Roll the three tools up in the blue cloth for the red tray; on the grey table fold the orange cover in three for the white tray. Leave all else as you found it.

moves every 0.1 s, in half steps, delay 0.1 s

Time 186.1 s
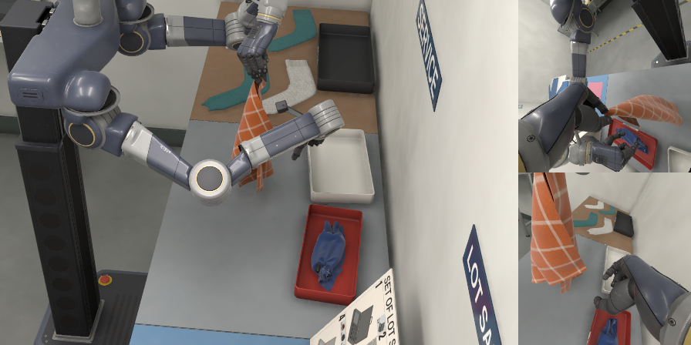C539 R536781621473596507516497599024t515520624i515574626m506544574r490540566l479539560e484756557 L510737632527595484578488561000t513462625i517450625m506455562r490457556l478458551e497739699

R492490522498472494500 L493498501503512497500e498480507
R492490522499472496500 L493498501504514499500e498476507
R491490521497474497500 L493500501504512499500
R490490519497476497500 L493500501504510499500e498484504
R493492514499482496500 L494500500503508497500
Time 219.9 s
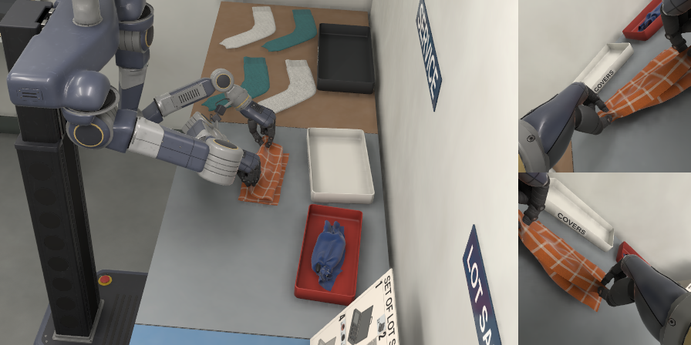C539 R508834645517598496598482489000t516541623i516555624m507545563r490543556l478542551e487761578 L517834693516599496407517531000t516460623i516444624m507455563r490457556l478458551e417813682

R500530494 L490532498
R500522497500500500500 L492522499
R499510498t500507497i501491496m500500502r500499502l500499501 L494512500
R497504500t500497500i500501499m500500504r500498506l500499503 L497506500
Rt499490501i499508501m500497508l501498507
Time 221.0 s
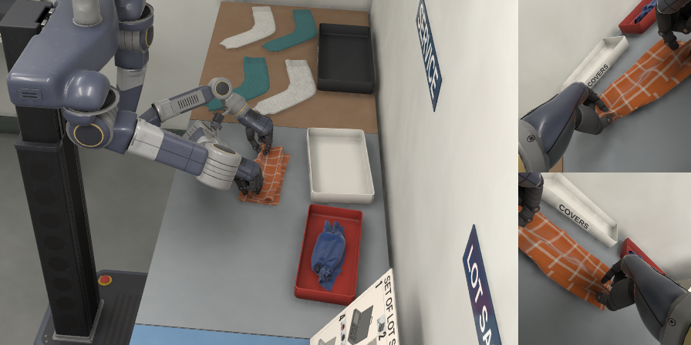C539 R508839644517598496598482489009t515530625i515564626m506543574r490541564l478539559e486764578 L516839692516599496407516531000t516460623i516444624m507455563r490457556l478458551e416812676

R499494498501500504500t500497500i500502500r500500502
R500490500500498506500t500489500i500511500e505486496
R500486500501498507500t500488500i500512500e505484490
R500486500502498509500e504486486
R502486499502498509500
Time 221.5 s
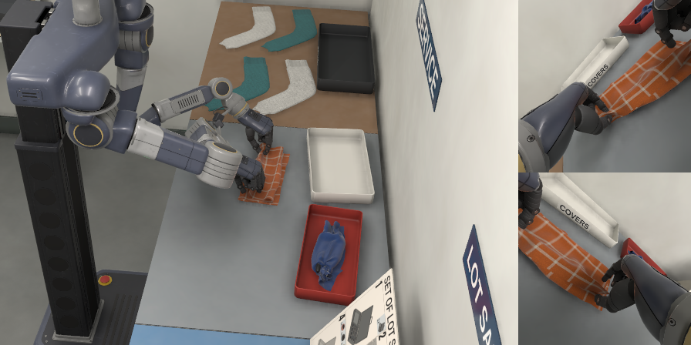C539 R508837644512599497599488490023t515520625i516573626m506543575r490541566l478539560e487761576 L516839692516599496407516531000t516460623i516444624m507455563r490457556l478458551e416812676

R500486497502498509500t500499500
R499486498502498506500
R500490500501498504500
R500494500501500504500
hold
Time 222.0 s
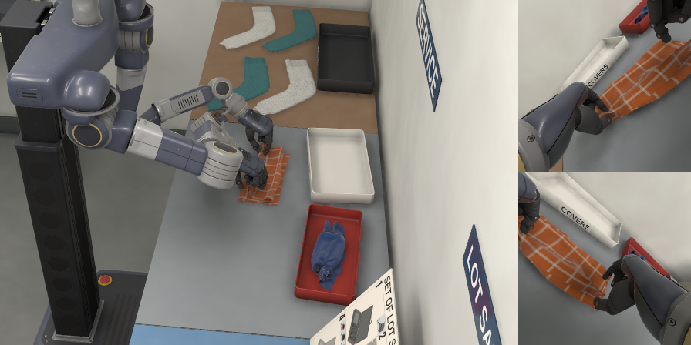C539 R508834644506600498599494492027t515518625i515576626m506543575r490541566l478539560e487759573 L516839692516599496407516531000t516460623i516444624m507455563r490457556l478458551e416812676

R499498498
hold
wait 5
R498498501
hold
hold
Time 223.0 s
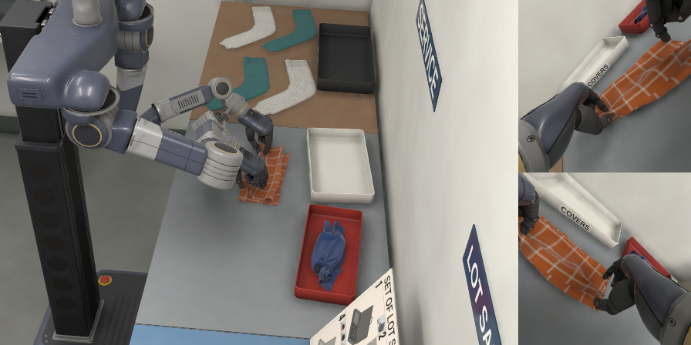C539 R509833645505600499600495492027t515518625i515576626m506543575r490541566l478539560e487759573 L516839692516599496406516531000t516460623i516444624m507455563r490457556l478458551e416812676

R499500498
R500506503500494500500
R499518511501486502500
R499524511501484502500
R499524508500488500500
R498518504500494500500e500502506
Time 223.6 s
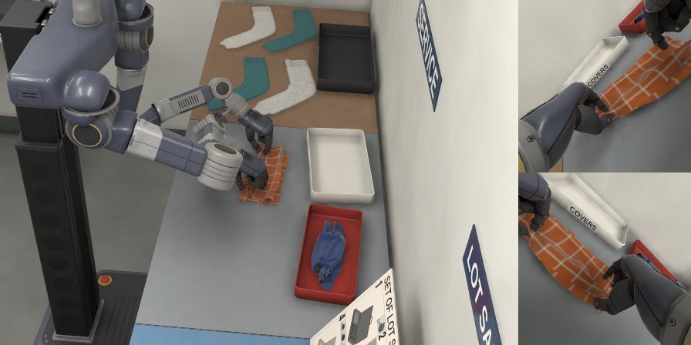C539 R509838647504600499600496501027t515518625i515576626m506543575r490541566l478539560e487761573 L516839692516599496406516531000t516460623i516444624m507455563r490457556l478458551e416812676

R498512501
hold
hold
R499500498
hold
hold
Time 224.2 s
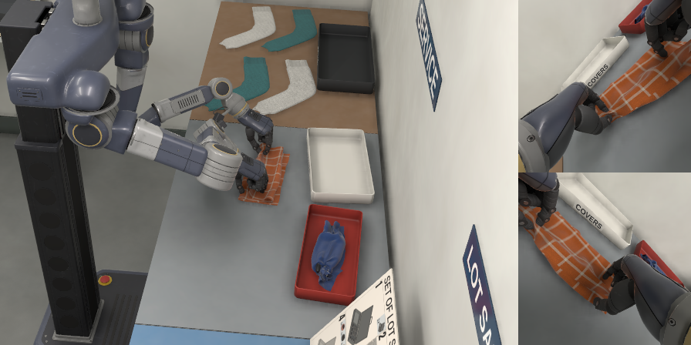C539 R509840647504600500600496502026t515518625i515576626m506543575r490541566l478539560e487761574 L516839692516599496407516531000t516460623i516444624m507455563r490457556l478458551e416812676

hold
R497502500
R497504500
R499508498
R499512498
Rt501503500i500497500
R500510497t501508499i500492499m500500498r500500499l501500499
R503510497t502513498i501488498m500500497r500500497l501500497
R506510498t502515497i501487497m501500497
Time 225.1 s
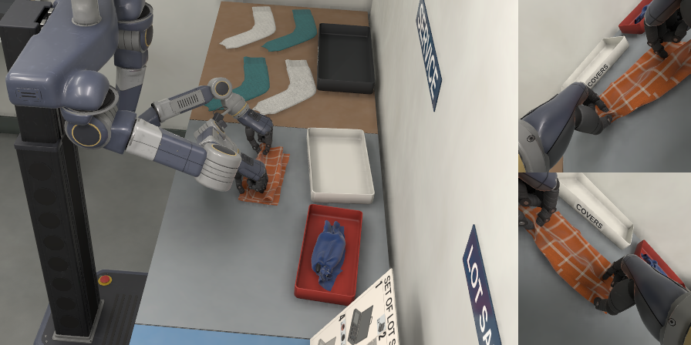C539 R509840647503600500600497502024t514519624i516572625m506543573r490541565l479539559e487761574 L516839692516599496407517531000t516460623i516444624m507455563r490457556l478458551e416812676

R509510498t502516498m501500497r500500497
R509508498i500494499m500500497r500500497l500500498
R507508496t501511499m500500497l501500498
R507508496t501510498i500496500m500500497r500500497l501501498
R507508496t501511498i500496499m500500497r500500497l500501498
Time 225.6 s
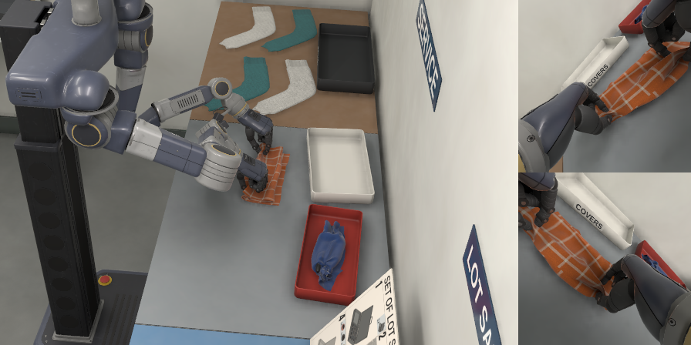C539 R510840647503600500600497503008t515528623i516560623m506543569r490540561l479539555e487762574 L516839692516599496407517531000t516460623i516444624m507455563r490457556l478458551e416812676

R509508498t501510498i500496499m500500497l500500498
Rt501509498i500496499m500500497r500501497l500500498
R503508497499500498500l500501498
Rt501506499i500497500m500501498
Rt501506499r499501499l500501499
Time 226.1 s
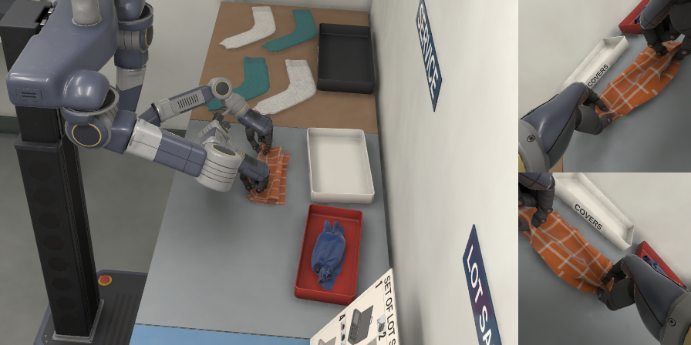C539 R512841647504600500600496503000t515536622i517555623m507544564r490541557l478541552e487762574 L516839692516599496407517531000t516460623i516444624m507455563r490457556l478458551e416812676

Ri501497500m500501499l500501499
Rt501507498i501496499m500501499r500501499
Rt501508498i501495499r500501499
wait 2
R500504497t501509498i500495498 L500498500
R500502497t501512497i501492497
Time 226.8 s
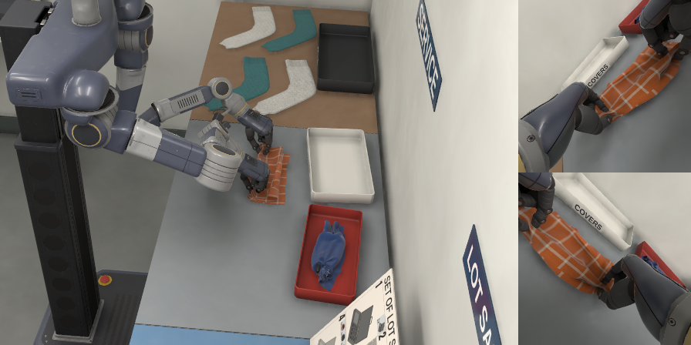C539 R512841647504600500600496503000t515537623i517554623m507545562r490543556l478542551e487762574 L516839692516599496407517531000t516460623i516444624m507455563r490457556l478458551e416812676

Rt501512496
R499500498t501512496i502491497 L499496498
R499492498499498496500i502490496 L499490498499498498500
R499482498499496490500 L500484500500496497500
R502472499498496486500t501512496 L502476499502494499500
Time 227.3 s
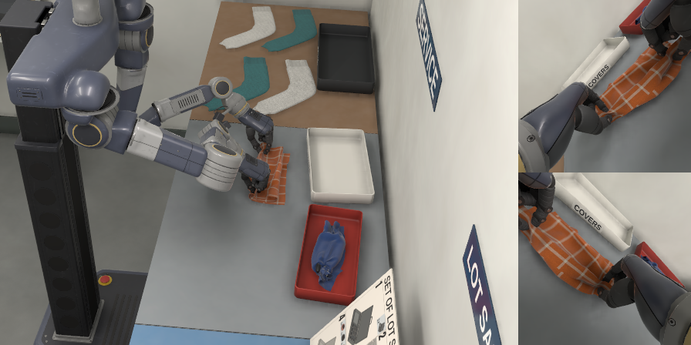C539 R512840647506600499600494504000t516540623i517554623m507545562r490543556l478542551e487761573 L516838692517599496406517530000t516460623i516444624m507455563r490457556l478458551e416812676

R502464499497496484500 L503470497502494499500
R500468500498494486500i501489496e506482500 L502474499502496499500
R500478500499496490500e506484500 L502480499502496499500
hold
Rt502512496
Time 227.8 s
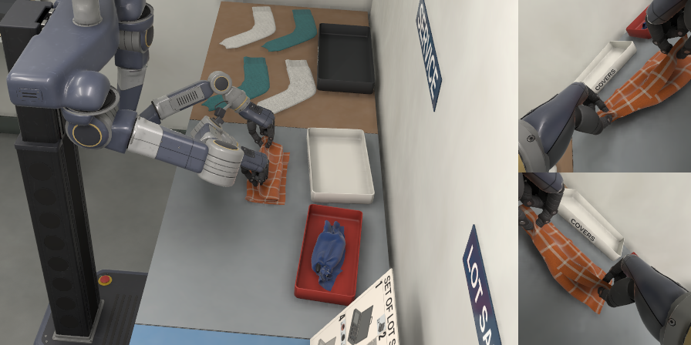C539 R513832647518598498598483507000t515540623i517554624m507545562r490543556l478542551e488757574 L517832692518598498405518526000t516460623i516444624m507455563r490457556l478458551e416813679

hold
Rt502513495i502488495
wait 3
R499498498
R497502500
R493518498
R489528499t501512496i502489496m500500501
R492524499t501505498i501495498m500499503r500499502l501499502
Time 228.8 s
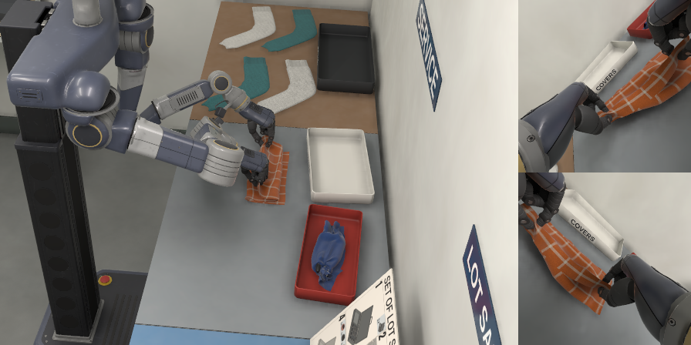C539 R512835647517598498598483507000t515540623i517554624m507545562r490543556l478542551e487760574 L517832692518598498405518526000t516460623i516444624m507455563r490457556l478458551e416813679

R494514500t500494501i499506501m500499507r500498506l501499503
Rt500488501i498511501m499499510r500498509l501498507
R497500500t500488501i498512501l501498506
Ri499507501
Rt500497500m500500502r500500502l500500502
